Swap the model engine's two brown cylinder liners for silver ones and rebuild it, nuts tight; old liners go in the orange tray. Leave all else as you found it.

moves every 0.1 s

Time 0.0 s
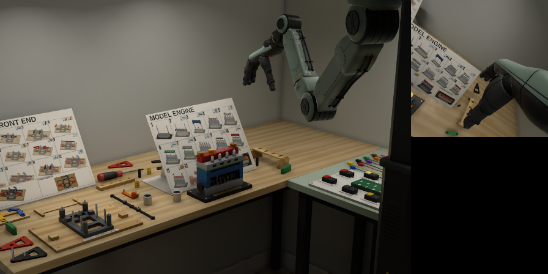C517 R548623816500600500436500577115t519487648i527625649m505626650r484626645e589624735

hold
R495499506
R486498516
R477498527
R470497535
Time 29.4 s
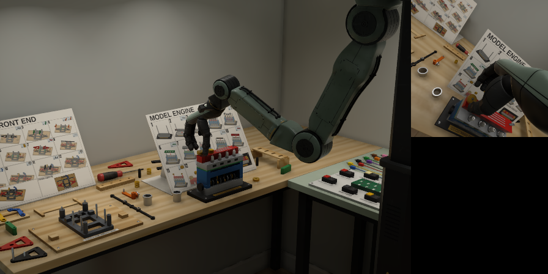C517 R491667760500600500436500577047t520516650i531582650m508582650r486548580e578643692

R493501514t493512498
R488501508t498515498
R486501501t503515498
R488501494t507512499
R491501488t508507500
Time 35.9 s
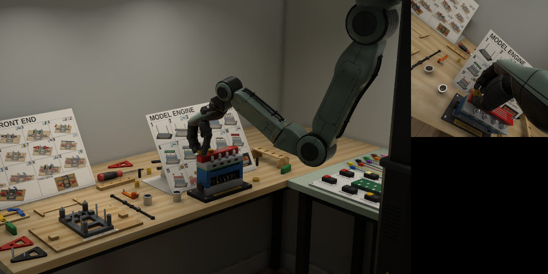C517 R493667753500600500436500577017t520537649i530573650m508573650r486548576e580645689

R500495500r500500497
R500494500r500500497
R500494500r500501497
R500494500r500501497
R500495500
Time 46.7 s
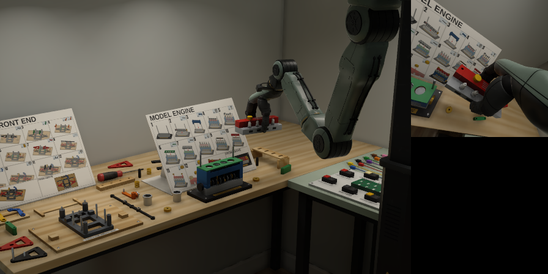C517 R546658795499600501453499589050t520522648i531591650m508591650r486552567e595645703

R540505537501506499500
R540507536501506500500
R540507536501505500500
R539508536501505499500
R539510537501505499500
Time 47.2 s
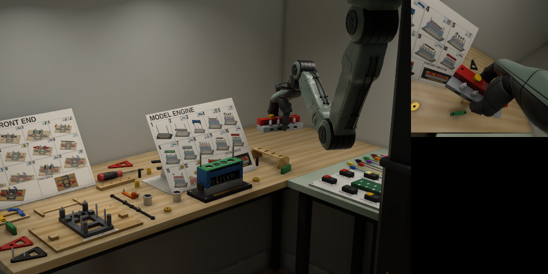C517 R571663818499600501464499593050t520522648i531591650m508591650r486552567e601641713

R539512536501505500500
R538513536501505500500
R537515536501506500500
R537519535501506499500
R535523533501505499500
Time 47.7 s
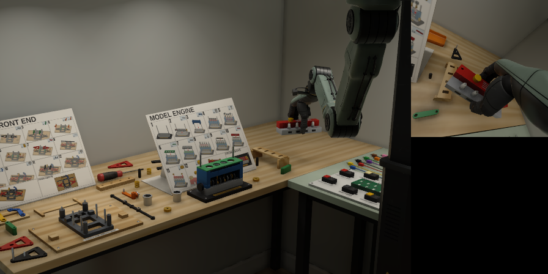C517 R592672838500600500473500596050t520522648i531591650m508591650r486552567e607635724

R532526531501505500500
R529530529502506500500
R525533526502505499500
R518535520501504499500
R512535515501504500500
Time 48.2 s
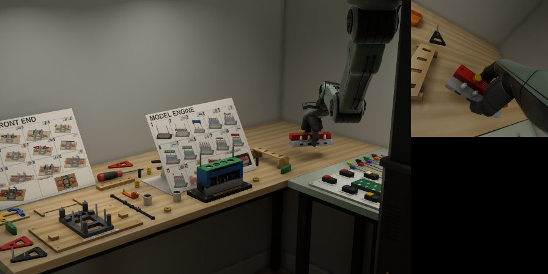C517 R606689851500600500481500598050t520522648i531591650m508591650r486552567e613626736

R506536508
R501534502502501499500
R498525499
R498513499
R498506500
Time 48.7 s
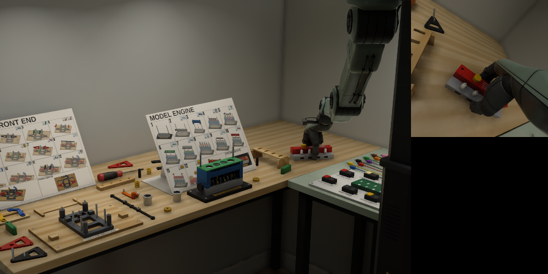C517 R607704853500600501483499599050t520522648i531591650m508591650r486552567e613622741

R499504500
R499501500
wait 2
R499501499t501513498i500494499m500493498
Rt501500500i500500501m500499500
Rt500499500i500501500m500501500
hold
Rt500499500i500501500m500501500
Ri500501500m500501500
Rt500495500i500505500m500505500r500500501
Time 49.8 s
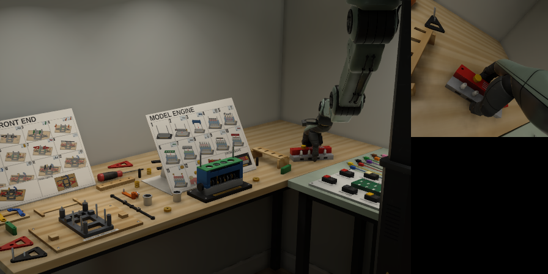C517 R607705853500600502483499599055t519519648i531593650m508594650r486552567e613621741

Rt500490500i500508500m500509500r500498505
Rt500489500m500507500r500499506
Rt500491500i500503500m500503500r500499506
Rr500499506
Rr500499505
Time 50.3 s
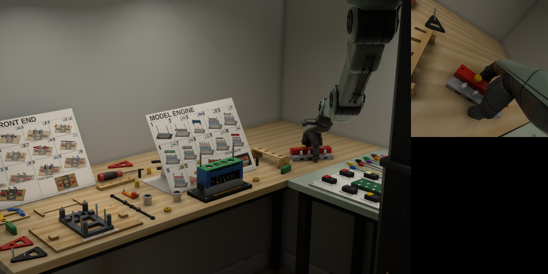C517 R607705853500600501483499599073t519509649i531601650m508601650r486551574e613621741

R500495500t500499500r500498505
R500486500t500501500
R500480500t500503500
R500478500t500504500
R500478500
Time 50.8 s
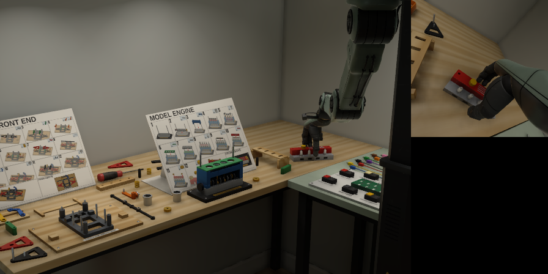C517 R607698853500600502483498599072t519510649i531601650m508601650r486548580e613624738

R500479500
R496479497500499500500
R489480491500497500500
R479480483499495500500
R470477476499493500500
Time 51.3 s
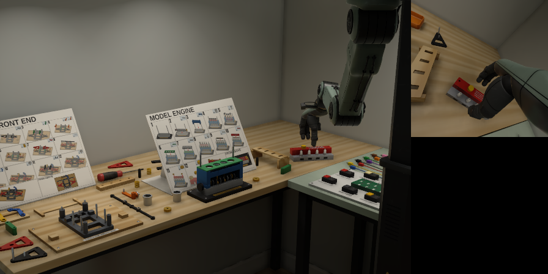C517 R602686849500600502479498598070t519511649i531601650m508601650r486548580e611629733

R466476471499492500500
R464476470499492501500
R463477469499493501500
R463479468499493500500
R462481467499494500500
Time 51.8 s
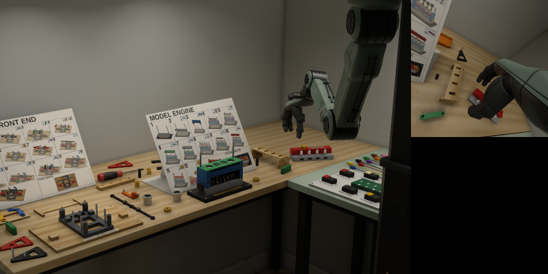C517 R583673832500600502466498594070t519511649i531601650m508601650r486548580e605637721

R462482467499495501500
R462484466499495501500
R462486466499496500500
R461488465499497500500
R461489465499497500500
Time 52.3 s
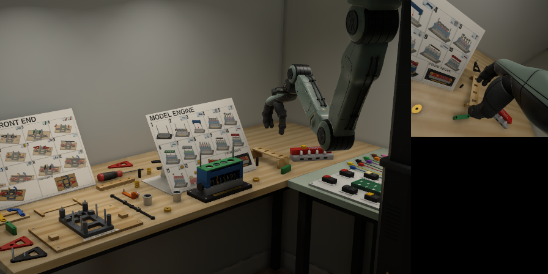C517 R564665815500600503459498591070t519511649i531601650m508601650r486548580e599642710

R461491464499497500500
R461492464
R461494463499498501500
R461495463499497501500
R462498463499497500500
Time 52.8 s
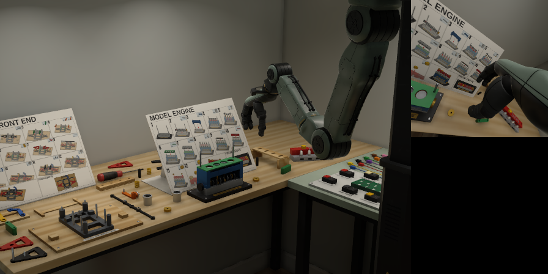C517 R543660795499600502456498590070t519511649i531601650m508601650r486548580e594645700

R462499464499496500500
R462502463499495500500
R463504463500493500500
R464508463500492500500
R466511464499490501500
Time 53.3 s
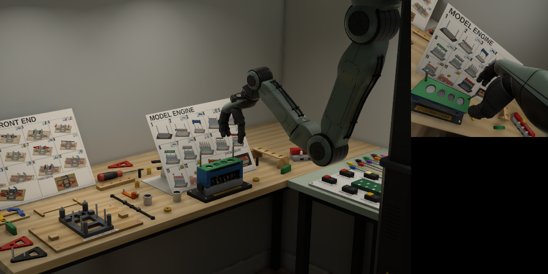C517 R522661775500600502447498585070t519511649i531601650m508601650r486548580e590647692

R472514470499490501500
R480514479499492501500
R488518487499495501500
R496526495
R500529499
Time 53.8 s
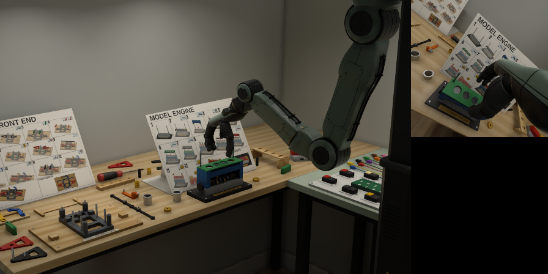C517 R510672762499600501436499577070t519511649i531601650m508601650r486548580e591648687

R501525500
R500519500
R500514501
R500508500
R500503500
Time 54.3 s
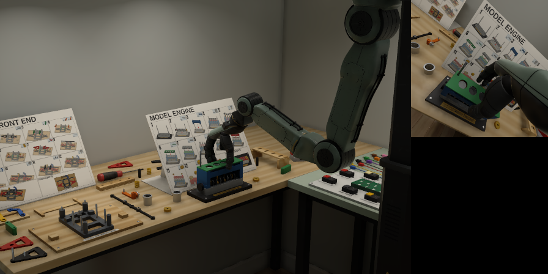C517 R510681763499600501436499577070t519511649i531601650m508601650r486548580e593649685

hold
hold
Rt500502500i500499500m500498500
Rt500505500i500495500m500495500
Rt500509500i500492500m500492500
Rt500511500i500490500m500490500
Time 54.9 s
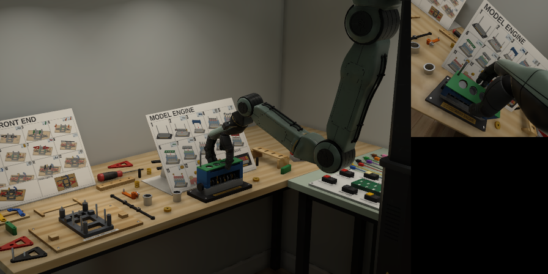C517 R510682763499600501436498577058t519518649i531594650m508595650r486548580e593649685

Rt500501500i500499500m500499500
Rt500503500i500498500m500498500r500500499
Rt500507499i500497499m500497499r500500496
Rt501510499i499494499m500494499
Rr500500496
Rt501510499i500494500m500494499r500500497
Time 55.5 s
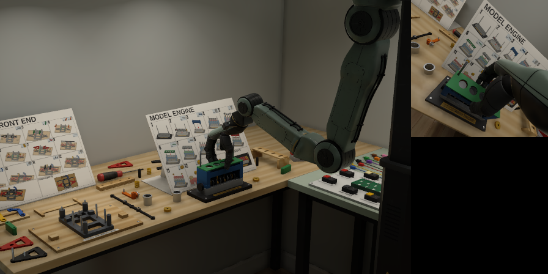C517 R510682763499600501436498577052t520521649i530592650m508592650r487548576e593649685

Rr500500497
Rr500501497
Ri499495499r500501497
R500499500
R500492500r500501497
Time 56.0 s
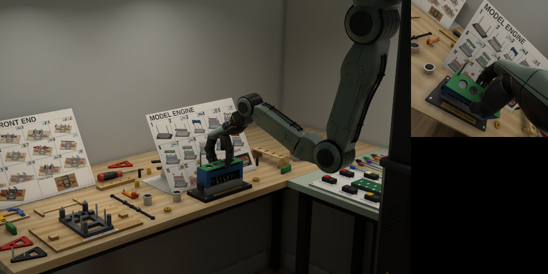C517 R510682763499600501436498577051t520520649i531591650m508591650r486549571e593649685

R500485500
R500482500
R500481500r500502498
R500481500
R500481500
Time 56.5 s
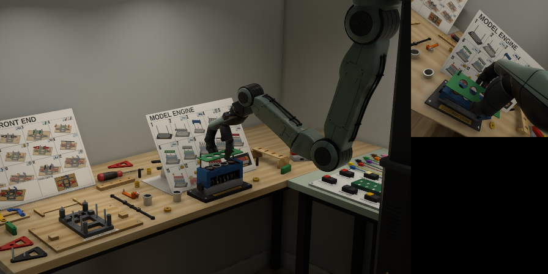C517 R510672763498600501436498577051t520520649i530591650m508591650r486552567e591648687

R500482500500500499500
R500481500
R500481500
R501482501500502500500
R504489504500507500500
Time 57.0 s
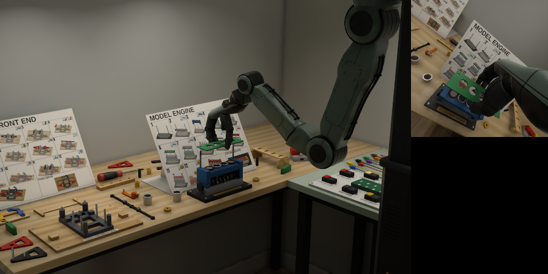C517 R510662763499600501437498578051t520520649i530591650m508591650r486552567e588647689

R507495508500512500500
R511499515500515500500
R516499521500518500500
R520498524500518500500
R522498526500518499500
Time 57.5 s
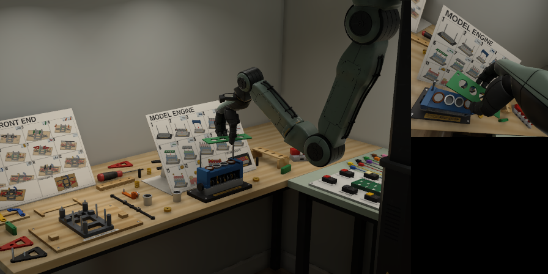C517 R517661772499600501462498593051t520520649i530591650m508591650r486552567e587646692

R524498529500518499500
R524498530500518500500
R525498531501519500500
R526498531501519499500
R526498532500518499500
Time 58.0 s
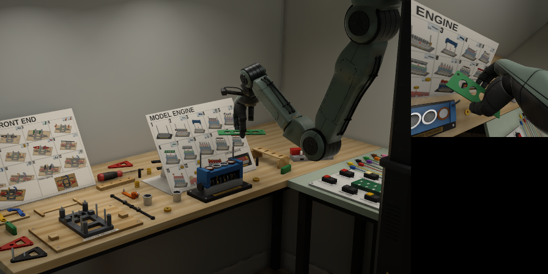C517 R531660788500600501497499600051t520520649i530591650m508591650r486552567e585644699

R527499532500518499500
R526501532501518499500
R526503532501518500500
R526505531501518500500
R526506531501518499500
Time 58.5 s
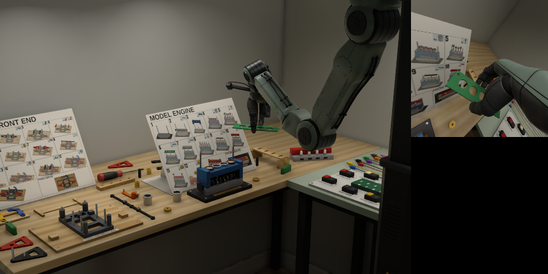C517 R546661806500600501532499595051t520520649i530591650m508591650r486552567e584639709

R525509531500518499500
R525511531500518500500
R525514530501518500500
R524516530501518499500
R523519529501518499500
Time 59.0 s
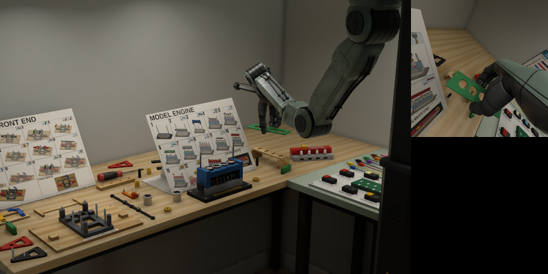C517 R559667821501600501559499580051t520520649i530591650m508591650r486552567e582632722

R522520528501517500500
R518519522501514500500
R514515516501511499500
R507509508t500511499i500496500
hold
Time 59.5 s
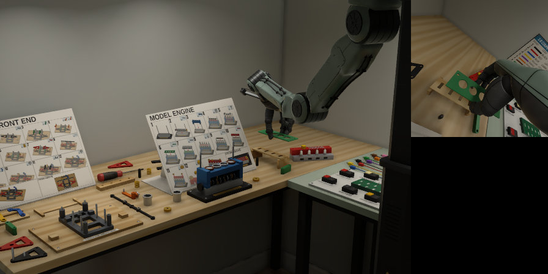C517 R569677834502600501579498562051t520520649i531591650m508591650r486552567e582624732

R500499500500500500500
hold
R500500500
hold
hold
